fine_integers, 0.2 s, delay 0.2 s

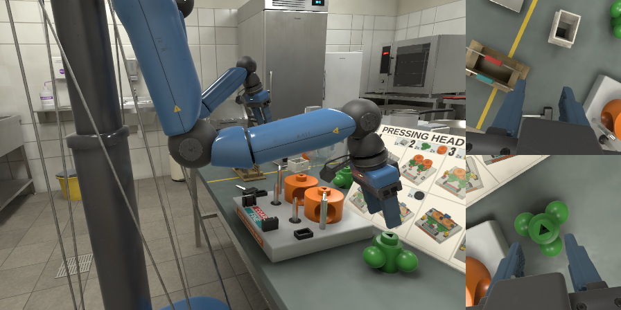R 548 -214 914, 34 2 -94, 6 -100 0, 52. L 374 335 1033, 32 13 -94, 52 -85 6, 44. Base. Camera 214 -726 1208, 3 96 -28, 100 -4 -3
54761,-21376,91403,-30790,-986,-5442,5198,37392,33450,103332,-29387,-8395,-5405,4366,0,0,0

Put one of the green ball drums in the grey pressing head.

56449,-21328,86988,-30790,-988,-5450,5198,37419,33446,103318,-29388,-8393,-5400,4366,2,-2,-2
